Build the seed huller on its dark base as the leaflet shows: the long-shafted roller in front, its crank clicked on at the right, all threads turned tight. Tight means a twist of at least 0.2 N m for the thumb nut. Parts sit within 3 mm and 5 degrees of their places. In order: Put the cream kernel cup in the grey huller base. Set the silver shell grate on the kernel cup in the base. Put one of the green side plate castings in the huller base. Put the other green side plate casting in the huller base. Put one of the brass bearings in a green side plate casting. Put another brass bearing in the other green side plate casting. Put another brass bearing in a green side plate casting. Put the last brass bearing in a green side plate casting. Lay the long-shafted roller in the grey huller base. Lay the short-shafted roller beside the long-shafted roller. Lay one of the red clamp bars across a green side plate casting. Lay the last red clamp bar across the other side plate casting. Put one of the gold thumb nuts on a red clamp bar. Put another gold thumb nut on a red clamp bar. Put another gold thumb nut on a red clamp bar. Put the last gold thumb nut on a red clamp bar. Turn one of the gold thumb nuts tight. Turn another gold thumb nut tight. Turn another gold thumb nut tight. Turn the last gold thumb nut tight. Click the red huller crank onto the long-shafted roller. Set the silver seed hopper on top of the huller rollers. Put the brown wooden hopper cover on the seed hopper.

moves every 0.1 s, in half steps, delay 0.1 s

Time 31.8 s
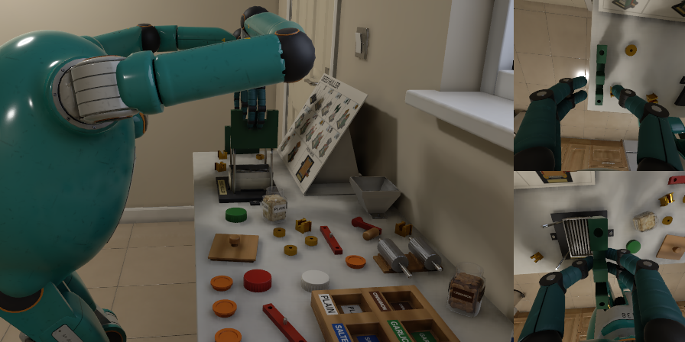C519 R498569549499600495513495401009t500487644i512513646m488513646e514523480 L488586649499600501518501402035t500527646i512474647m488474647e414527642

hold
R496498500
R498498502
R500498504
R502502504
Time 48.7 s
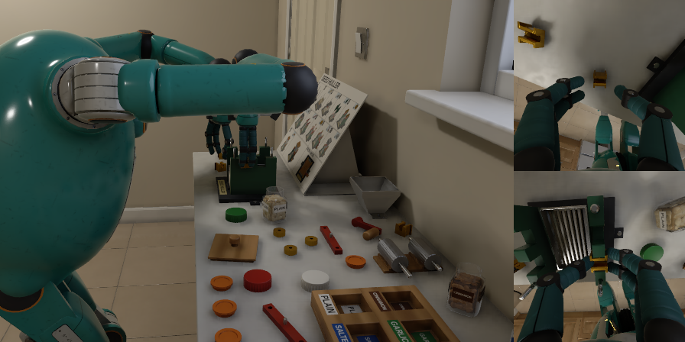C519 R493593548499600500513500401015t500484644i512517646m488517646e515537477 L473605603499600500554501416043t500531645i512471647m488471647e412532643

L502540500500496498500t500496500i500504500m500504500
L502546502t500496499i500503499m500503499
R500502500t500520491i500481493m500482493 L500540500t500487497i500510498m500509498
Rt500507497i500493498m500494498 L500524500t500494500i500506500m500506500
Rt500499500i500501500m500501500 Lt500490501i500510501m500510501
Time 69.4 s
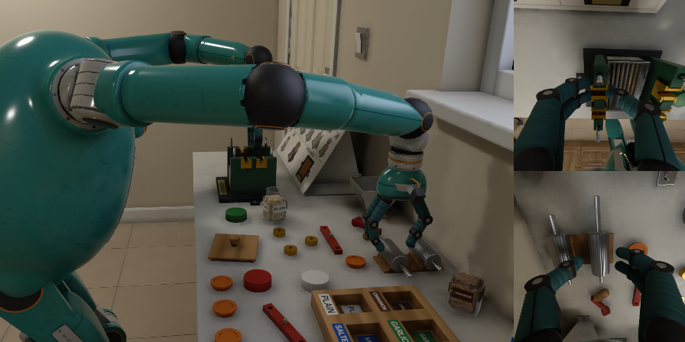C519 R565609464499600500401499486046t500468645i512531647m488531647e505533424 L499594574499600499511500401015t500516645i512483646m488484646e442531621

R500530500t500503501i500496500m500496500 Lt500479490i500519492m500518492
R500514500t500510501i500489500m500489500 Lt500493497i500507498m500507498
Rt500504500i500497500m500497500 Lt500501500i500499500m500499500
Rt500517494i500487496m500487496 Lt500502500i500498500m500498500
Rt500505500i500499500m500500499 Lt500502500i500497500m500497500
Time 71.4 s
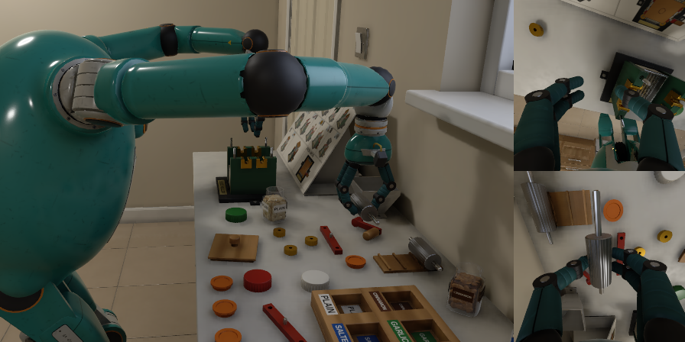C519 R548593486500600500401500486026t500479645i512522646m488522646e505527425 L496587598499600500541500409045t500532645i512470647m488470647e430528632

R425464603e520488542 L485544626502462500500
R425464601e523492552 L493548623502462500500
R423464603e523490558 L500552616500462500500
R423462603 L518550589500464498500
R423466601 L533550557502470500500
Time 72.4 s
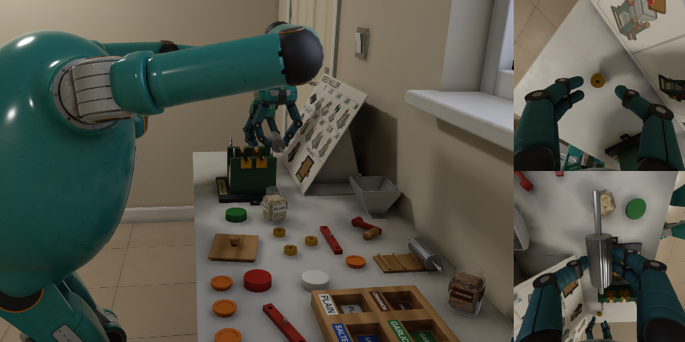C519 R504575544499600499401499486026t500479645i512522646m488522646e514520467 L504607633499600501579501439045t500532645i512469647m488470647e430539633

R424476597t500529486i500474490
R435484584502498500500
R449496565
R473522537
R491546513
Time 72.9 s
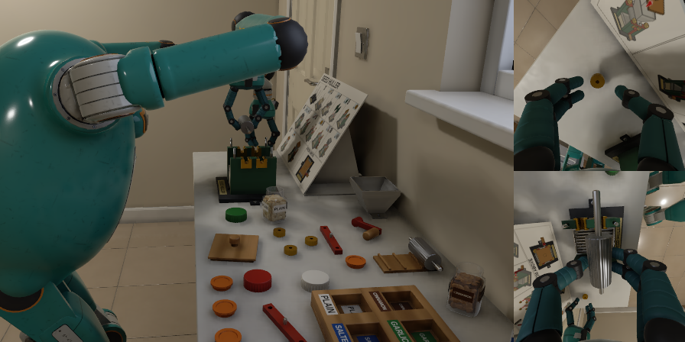C519 R491574561500600500401500486026t500478645i512522646m488522646e511519489 L504607633500600501579501438045t500532645i512469647m488470647e430539633

R500556500
R500548498
R500528498
hold
hold
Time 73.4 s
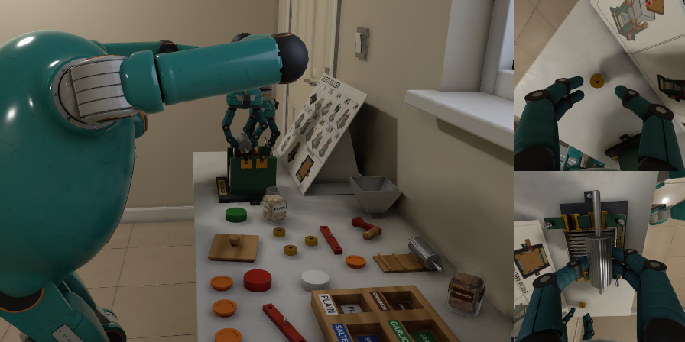C519 R491585561499600500401499486026t500478645i512522646m488522646e512525489 L504607633500600501579501438045t500532645i512469647m488470647e430539633

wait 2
R500500500
R498506500
R498508500
R500506500
R500504500
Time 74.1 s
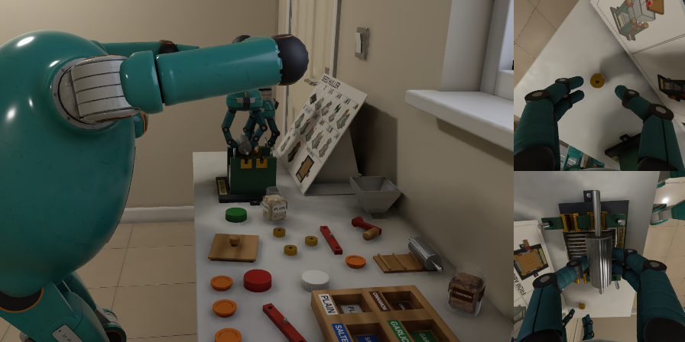C519 R491587561499600500401499486026t500478645i512522646m488522646e512526489 L504607633500600501579501438045t500532645i512469647m488470647e430539633

R500504498
R500506498
R500508500
R498508500
R498508500
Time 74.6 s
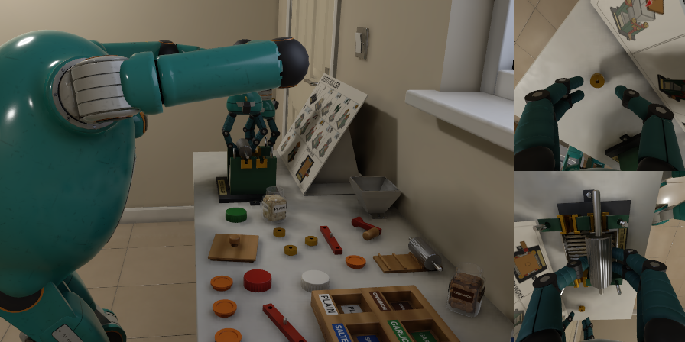C519 R491590561499600500401499486026t500478645i512522646m488522646e512528489 L504607633500600501579501438045t500532645i512469647m488470647e430539633

R498508500
R500508500
R500508500
R500508500
R500508500
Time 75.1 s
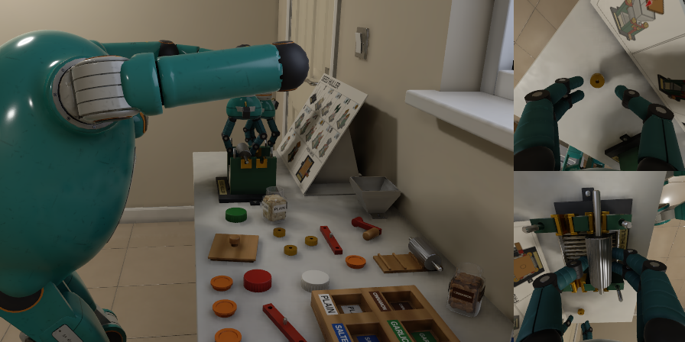C519 R491592561499600500401499486026t500478645i512522646m488522646e512529489 L504607633500600501579501438045t500532645i512469647m488470647e430539633

R500508500
hold
R500496500
hold
hold
hold
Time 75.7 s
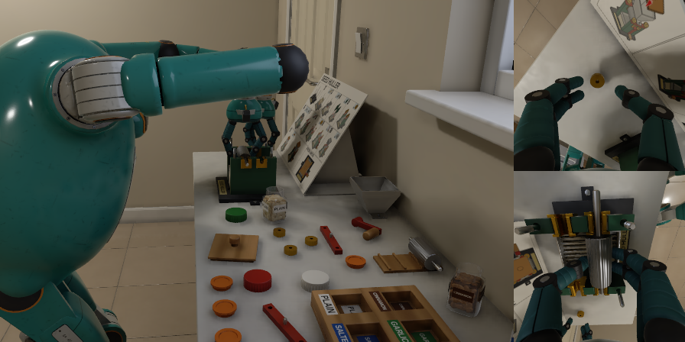C519 R491594561499600500401499486027t500478645i512523646m488522646e512530489 L504607633500600501579501438045t500532645i512469647m488470647e430539633

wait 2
Rt500523490i500479492m500480493
R500500498t500509497i500492498m500492498
Rt500499500i500501500m500501500
R500496500t500498500i500502500m500502500
R500476500t500498500i500503500m500503500
R500452498t500497500i500504500m500504500
R500440498t500493500i500506500m500506500
R503440494500500498500t500495500i500503500m500503500
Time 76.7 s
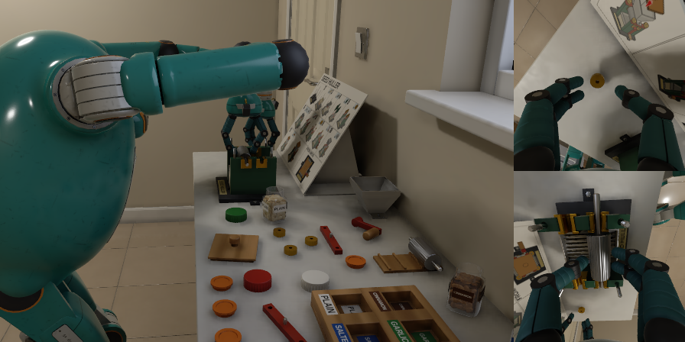C519 R491587560499600500401499486035t500474645i512527647m488527647e512525489 L504607633500600501579501438045t500532645i512469647m488470647e430539633

R523456470t500495500i500503500m500503500
R543474444498500496500i500502500m500502500
R563490420498502496500
R576496403497502494500
R579500397497500494500
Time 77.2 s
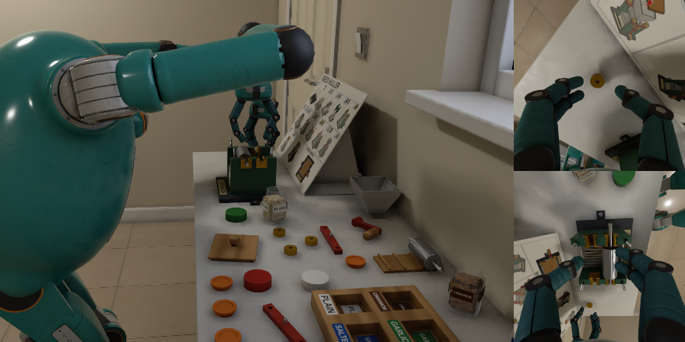C519 R502578547503600499401502486045t500468645i512531647m488531647e514522471 L504607633500600501579501438045t500532645i512469647m488470647e430539633

R579502397495500494500
R579502399495502494500
R581504396497502494500e485496403
R579506397497500494500e480496409
R579506397e477500418
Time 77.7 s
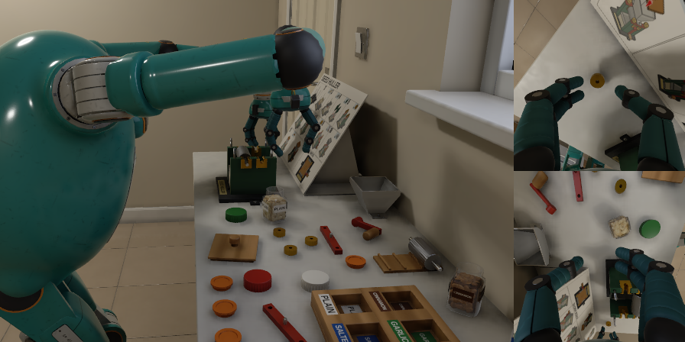C519 R524579519508600497401507487046t500468645i512531647m488531647e512522444 L504607633500600501579501438045t500532645i512469647m488470647e430539633

R581506398497502494500e473498424
R581510398495502494500e472496432
R580510401495500494500
R581512398497500494500
R584514400497502492500
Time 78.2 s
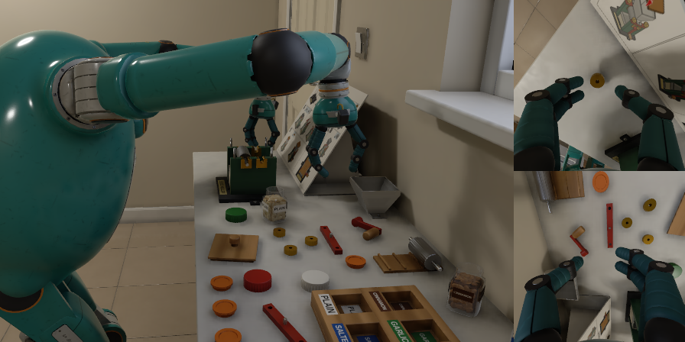C519 R548582489513599494402512487046t500468645i512531647m488531647e505522426 L504607633500600501579501438045t500532645i512469647m488470647e430539633

R586520404497502492500
R587528412497500494500
R585538422497500494500
R574552451497500494500
R561564481497502494500
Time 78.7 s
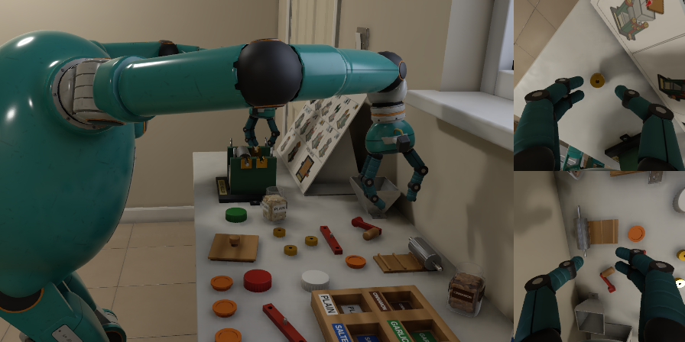C519 R569589468517598493402516488046t500468645i512531647m488531647e504526423 L504607633500600501579501438045t500532645i512469647m488470647e430539633

R544560498497502494500
R533548505
R516526505
hold
R498500500500500498500
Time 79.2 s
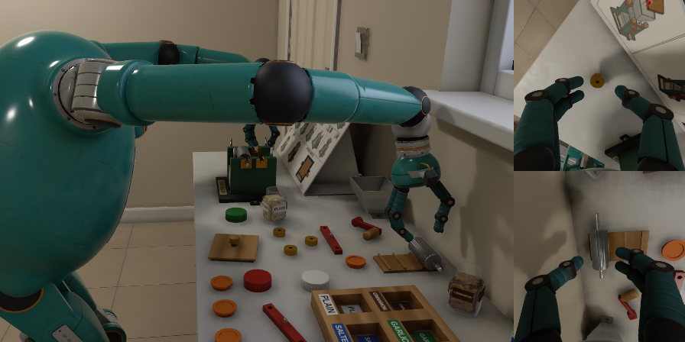C519 R579601467519598491402518488046t500468645i512531647m488531647e508532428 L504607633500600501579501438045t500532645i512469647m488470647e430539633

hold
hold
R504512502
R506526501
R508540497e507510511
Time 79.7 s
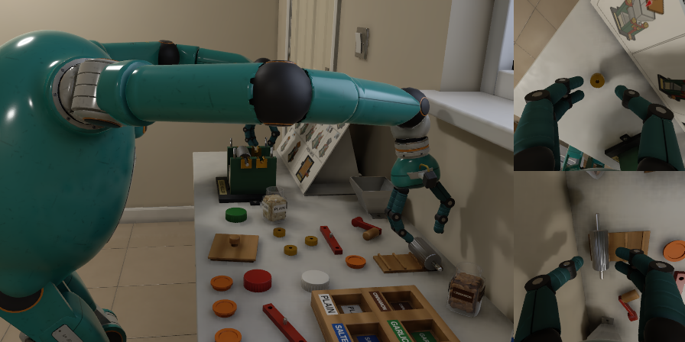C519 R579603467520598491403519488046t500468645i512531647m488531647e508533429 L504607633500600501579501438045t500532645i512469647m488470647e430539633

R510544495i500499500m500499500
R510536497t500504499i500496499m500496499
R504528498t500503500i500496500m500496500
R502514498t500511500i500489500m500489500
Rt500505499i500496499m500496499
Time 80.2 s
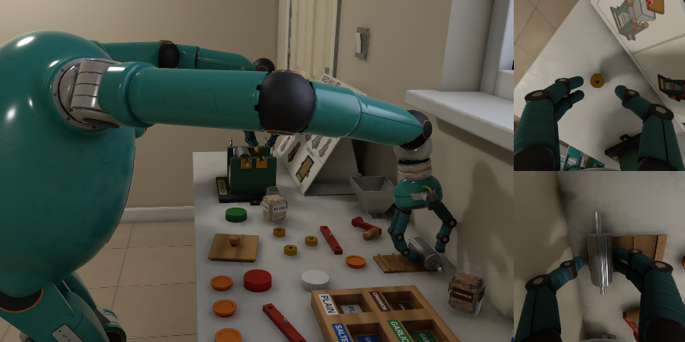C519 R581612466520598491402519488039t500471645i512528646m488527646e509536431 L504607633500600501579501438045t500532645i512469647m488470647e430539633

Rt500517495i500486496m500487497
R502504500t500526488i500479492m500479492
Rt500530486i500476491m500476491
R500498500t500529486i500475491m500475491
R496478502
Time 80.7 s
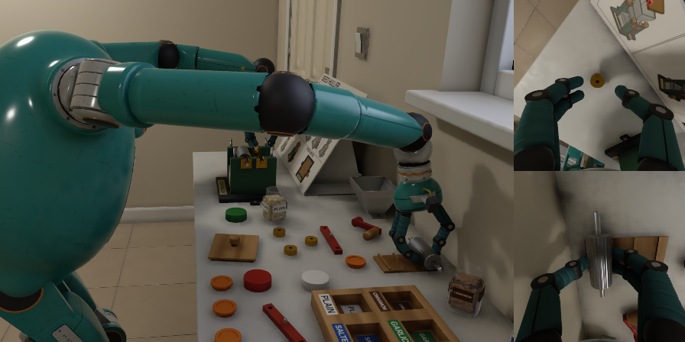C519 R580613466520598491402519488027t500478644i512523646m488523645e509536431 L504607633500600501579501438045t500532645i512469647m488470647e430539633

R490456505
R480438506498494500500i500475490
R466440505496486504500
R452456504497472512500
R443476511496458518500
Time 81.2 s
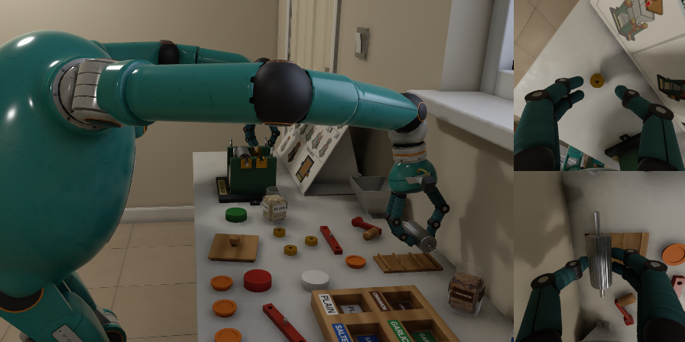C519 R575601467518598491403516481027t500478644i512523646m488522646e506530426 L504607633500600501579501438045t500532645i512469647m488470647e430539633

R435480536494444523500
R433474562496434526500
R433470580498426528500
R433468588500424528500
R436468590504426528500
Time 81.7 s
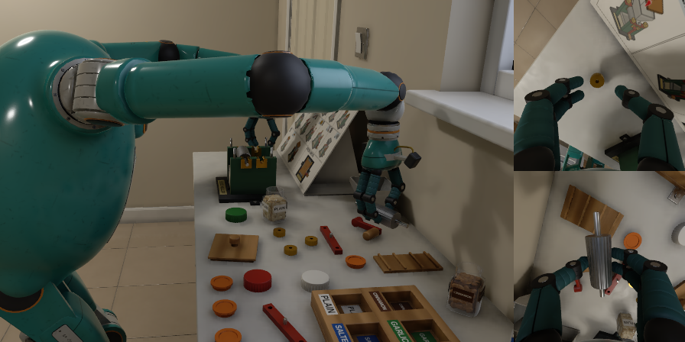C519 R557595481501600493429496429027t500478644i512523646m488522646e508528430 L504607633500600501579501438045t500532645i512469647m488470647e430539633

R438466592508426527500e521496550
R440468590510426527500e521494558
R438466594514426527500
R438466598518426526500
R440468596520428526500
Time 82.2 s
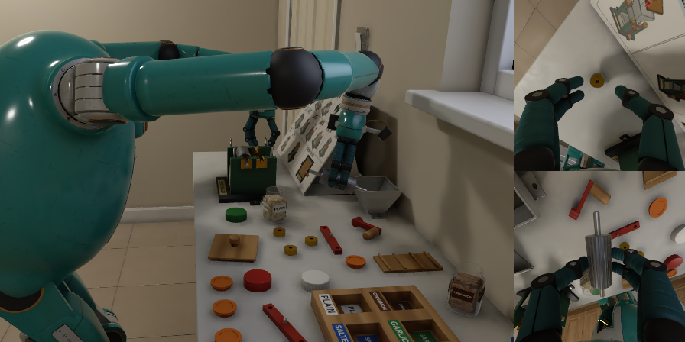C519 R539587506479598496494495400027t500478644i512523646m488522646e514529446 L504607633500600501579501438045t500532645i512469647m488470647e430539633

R440468596524428524500
R438468596528428524500
R438470596530430525500
R440470596532432525500
R440470596536432523500
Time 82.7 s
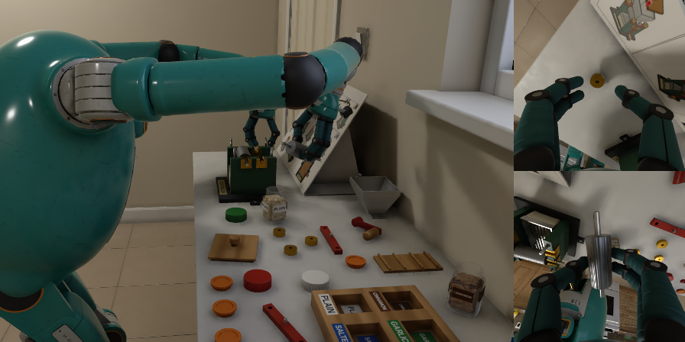C519 R522579532458591498556524420027t500478644i512523646m488522646e516533467 L504607633500600501579501438045t500532645i512469647m488470647e430539633

R440472592540436523500
R440476590542436522500
R443480585544438520500
R452488574542446518500
R463500557538456517500
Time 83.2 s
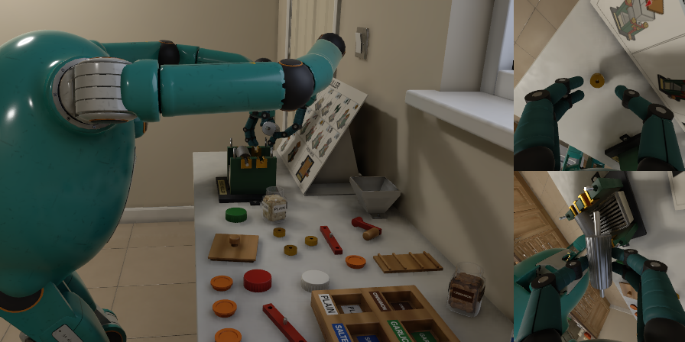C519 R505572558439580501579560485027t500478644i512523646m488522646e513538489 L504607633500600501579501438045t500532645i512469647m488470647e430539633

R479526530529466513500
R493550509523476510500
R500556500512488505500
R500546500504496502500t500528488m500474490
R500526502
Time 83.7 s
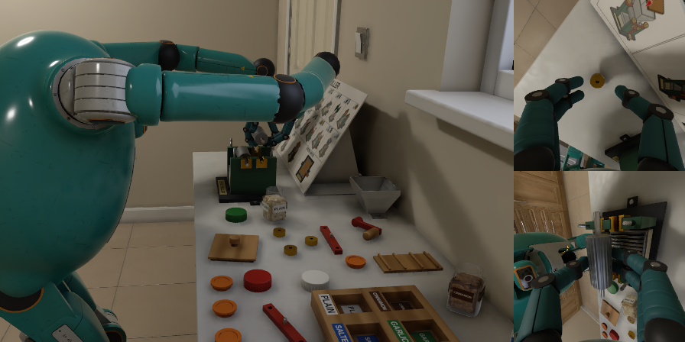C519 R502583562433574502574566511027t500478644i512523646m488523646e511547493 L504607633500600501579501438045t500532645i512469647m488470647e430539633

hold
hold
R500496498
hold
hold
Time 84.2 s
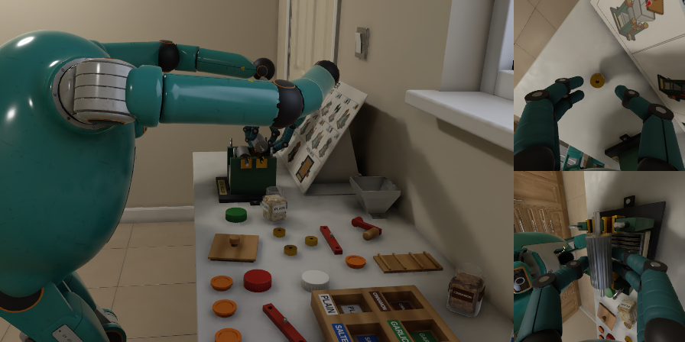C519 R502585562433574502574567511027t500479644i512523646m488523646e511548493 L504607633500600501579501438045t500532645i512469647m488470647e430539633

R500498500
R500502498502502500500
R500506496
R500506498500502500500
R500506500
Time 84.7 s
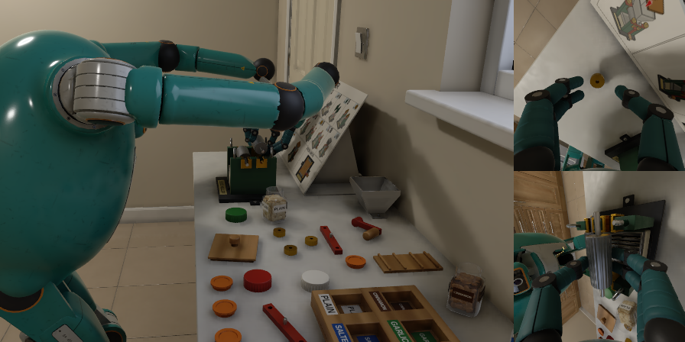C519 R501586562433574503574566510027t500479644i512523646m488523646e511549492 L504607633500600501579501438045t500532645i512469647m488470647e430539633

R500506500
R500506500
R500506500
R500508500
R500508500
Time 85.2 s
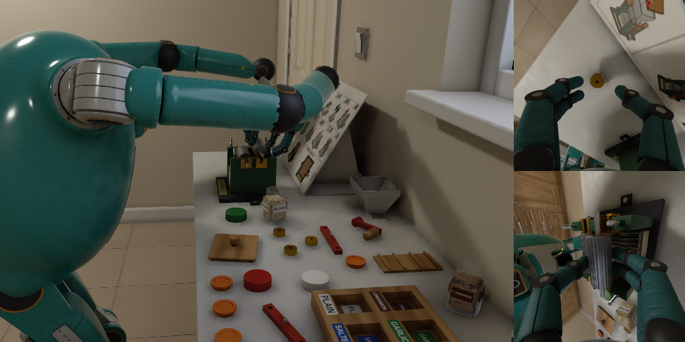C519 R501589562433574503574566510027t500479644i512523646m488523646e511550492 L504607633500600501579501438045t500532645i512469647m488470647e430539633

R500508500
R500508500
R500508500
R500508500
R500508500
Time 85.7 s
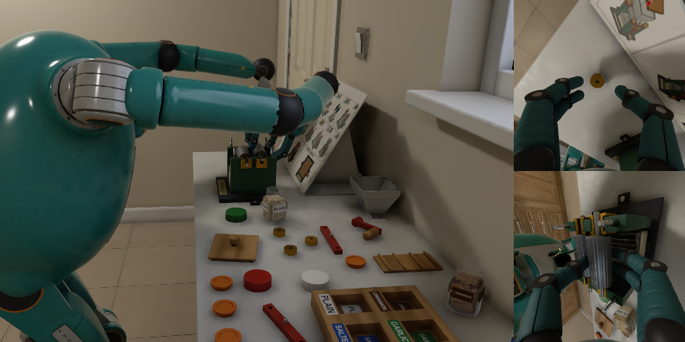C519 R501592562433574503574566510027t500479644i512523646m488523646e510552492 L504607633500600501579501438045t500532645i512469647m488470647e430539633

R500510500
R500508500
R500498500
hold
hold
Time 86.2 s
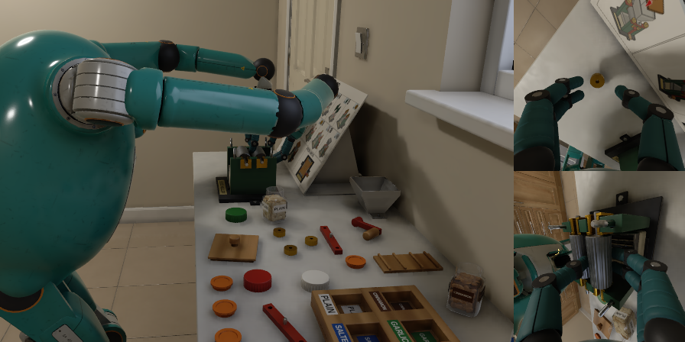C519 R501593562433574503574567510027t500478644i512523646m488523646e510552492 L504607633500600501579501438045t500532645i512469647m488470647e430539633

hold
hold
hold
hold
hold
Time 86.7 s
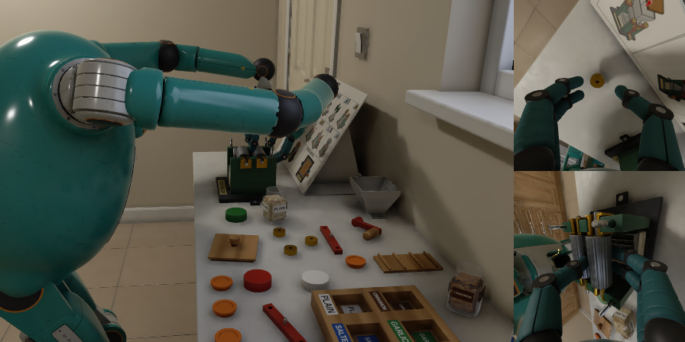C519 R501593562433574503574566510027t500478644i512523646m488523646e510552492 L504607633500600501579501438045t500532645i512469647m488470647e430539633

R500496498
R500498498
R500502500
R500504500
hold
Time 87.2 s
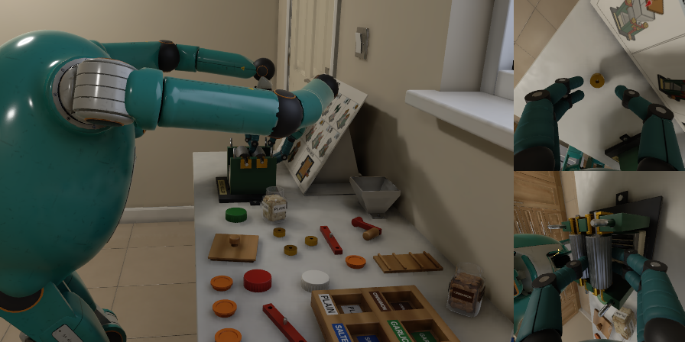C519 R501593562433574504574567510027t500478644i512523646m488522646e510552492 L504607633500600501579501438045t500532645i512469647m488470647e430539633

hold
R500498500
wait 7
R500500500t500525489i500477491m500476490
R498504500t500512496i500489497m500489497
Rt500499500i500501500m500501500
R500500500t500498500i500502500m500502500
R512486499t500497500i500503500m500503500
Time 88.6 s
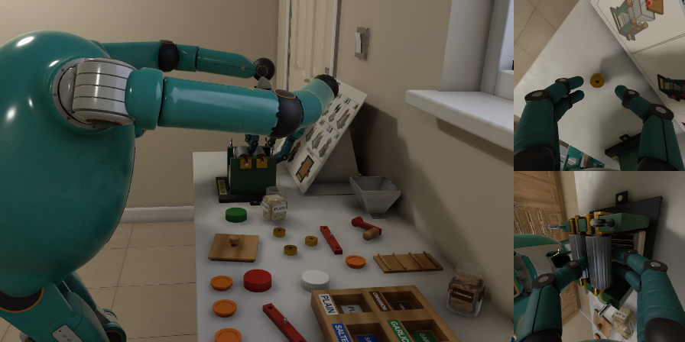C519 R502593562433574503574567510030t500477644i512525646m488524646e510552492 L504607633500600501579501438045t500532645i512469647m488470647e430539633

R526468498t500496500i500503500m500503500
R528450498493508495500t500494500i500505500m500505500
R522446494487516491500t500495501
R520462472479524486500t500488501i500511500m500511500
R523490446472534482500t500481501i500518500m500518500
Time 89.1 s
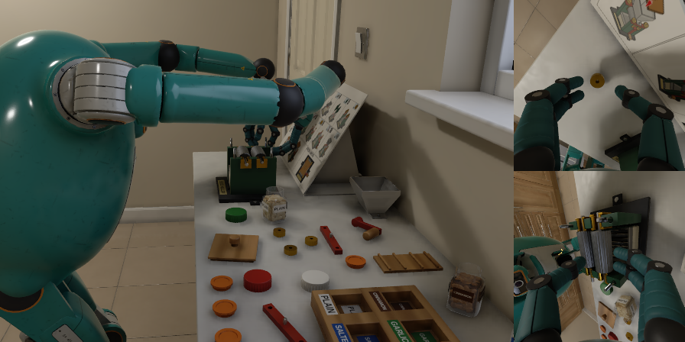C519 R507583561437577504577563500042t500470645i512530646m488530646e512544490 L504607633500600501579501438045t500532645i512469647m488470647e430539633

R535512417468548477500t500475500i500524500m500525500
R543526394463556473500t500474500i500527500m500527500
R544532384465560473500t500473500i500528500m500527500
R544536384469560473500t500482500m500516500
R544540384471562472500t500491500m500510499
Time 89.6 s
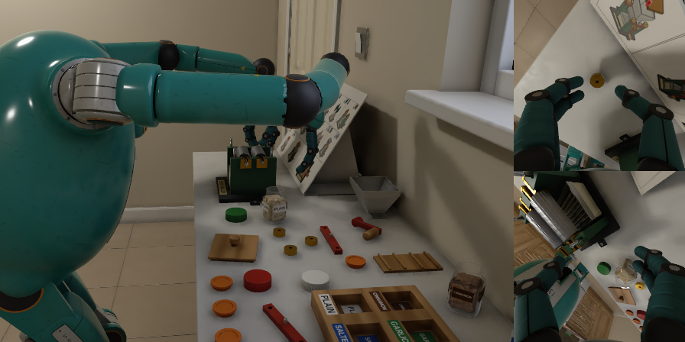C519 R518589535459591503575536445118t500432646i512568647m488567647e516541460 L504607633500600501579501438045t500532645i512469647m488470647e430539633

R544540384475562472500t500495499
R544540386481562472500t500498500
R544540388483562471500e469478398
R542540388488562473500m500501500e466476411
R541538396492558475500
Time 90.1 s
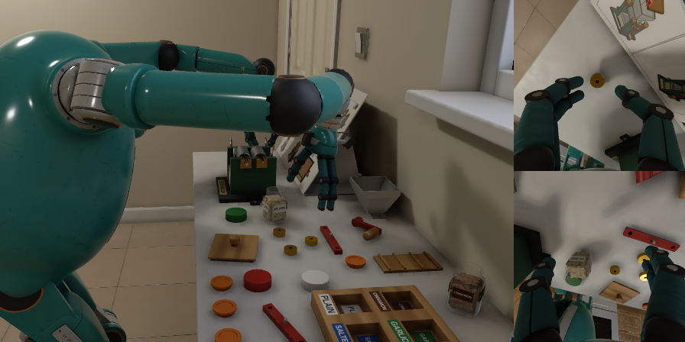C519 R530600503485599501535506407126t500425646i512573647m488572647e509536432 L504607633500600501579501438045t500532645i512469647m488470647e430539633

R531530417494546480500
R521518446497530486500
R512510473499516492500
hold
hold
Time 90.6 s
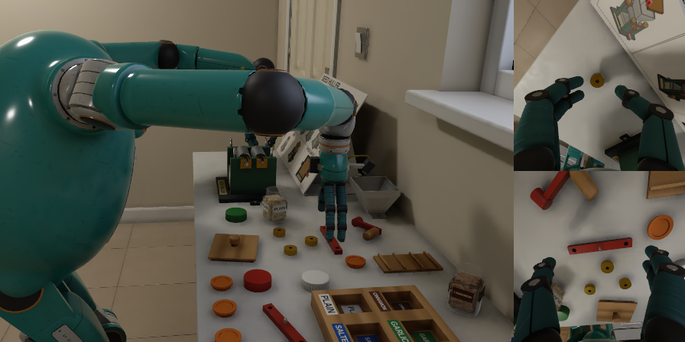C519 R537606487499600501505501400126t500426646i512573647m488573646e504534421 L504607633500600501579501438045t500532645i512469647m488470647e430539633

hold
R502510502
R502524502
R500536502
R500540500498498500500t500503500i500497500m500497500
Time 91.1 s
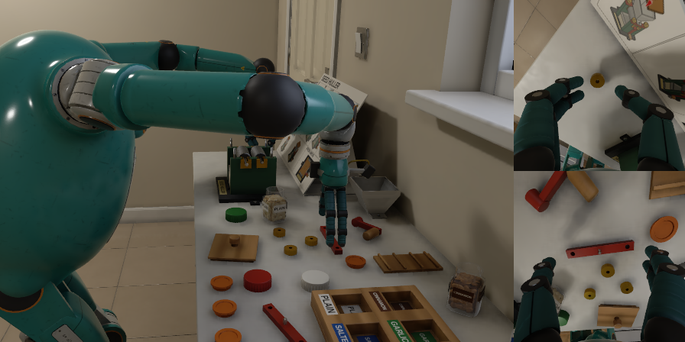C519 R537611488499600501505501400126t500426646i512573647m488573646e505536422 L504607633500600501579501438045t500532645i512469647m488470647e430539633

R500536500t500505502i500496502m500495502
R500526500500500500500t500502500i500498500m500497500
R500514500t500508499i500491499m500490500
Rt500509499m500490499
Rt500511500i500489500m500488500
